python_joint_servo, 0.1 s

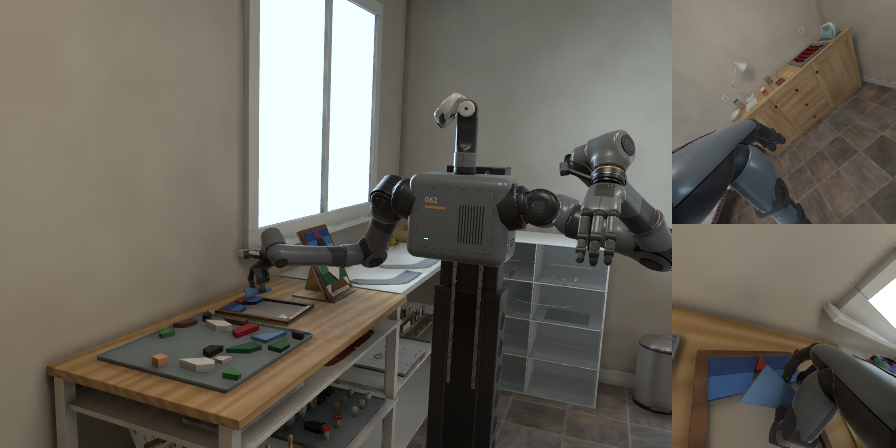R joints -36 24 39 113 4 -98 92, 111 -673 71, 1 0 -100, -61 -79 -1, 17, tips 17 23 108, 26 69 109, 6 44 65, -13 41 58. L joints 11 73 23 129 74 -97 34, 480 371 397, 0 0 -100, -100 0 0, 96, tips 17 13 122, 29 -106 123, 6 -107 125, -18 -107 121. Torso joints 705. Base. Camera 1663 438 603, -87 -46 -15, -47 88 3
right.servo_j([-0.635, 0.421, 0.678, 1.974, 0.077, -1.711, 1.602])
right.gripper.move(0.017)
right.move_thumb(0.017, 0.023, 0.108)
right.move_index(0.026, 0.069, 0.109)
right.move_middle(0.006, 0.044, 0.065)
right.move_ring(-0.013, 0.041, 0.058)
left.servo_j([0.199, 1.271, 0.402, 2.250, 1.291, -1.701, 0.586])
left.gripper.move(0.096)
left.move_thumb(0.017, 0.013, 0.122)
left.move_index(0.029, -0.106, 0.123)
left.move_middle(0.006, -0.107, 0.125)
left.move_ring(-0.018, -0.107, 0.121)
torso.move(0.705)
base.move(0.000, 0.000, 0.000)

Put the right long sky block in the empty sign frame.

right.servo_j([-0.593, 0.407, 0.699, 1.936, 0.044, -1.798, 1.685])
right.gripper.move(0.002)
right.move_thumb(0.018, 0.025, 0.107)
right.move_index(0.026, 0.066, 0.107)
right.move_ring(-0.013, 0.042, 0.058)
